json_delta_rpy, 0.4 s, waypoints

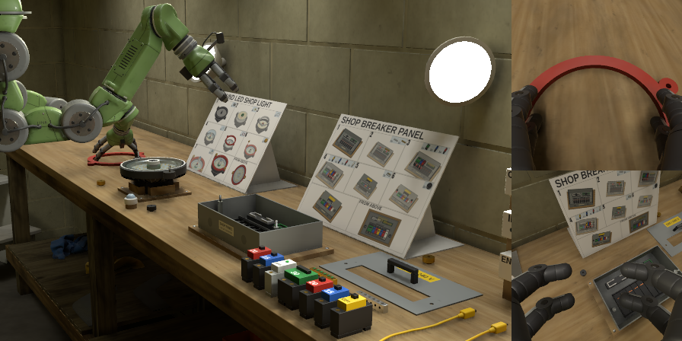R 591 -364 334, 61 -32 -72, -46 -89 1, 48, tips 18 -32 131, 18 32 130, -18 32 130, -18 -33 131. L 631 571 24, 11 71 -70, 99 -16 0, 126, tips 18 75 146, 18 -75 146, -18 -74 146, -18 75 146. Base. Camera -296 -1898 544, 52 83 -22, 85 -53 0

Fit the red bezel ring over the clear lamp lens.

{"right": {"position": {"x": 0.3, "y": 0.7, "z": 0.0}, "index": {"index_x": 0.0, "index_y": 0.0, "index_z": 0.2}, "middle": {"middle_x": 0.0, "middle_y": 0.5, "middle_z": 0.4}, "ring": {"ring_x": 0.0, "ring_y": -0.6, "ring_z": 0.5}}, "left": {"position": {"x": -1.2, "y": 0.2, "z": -3.5}, "rotation": {"roll": 0.1, "pitch": -0.2, "yaw": 0.3}, "thumb": {"thumb_x": 0.0, "thumb_y": 12.0, "thumb_z": -8.0}, "index": {"index_x": 0.0, "index_y": -13.0, "index_z": -8.0}, "middle": {"middle_x": 0.0, "middle_y": -20.9, "middle_z": -13.9}, "ring": {"ring_x": 0.0, "ring_y": 15.5, "ring_z": -9.2}}, "base": {"forward": 0.2, "left": 0.7, "turn_left": 0.0}}
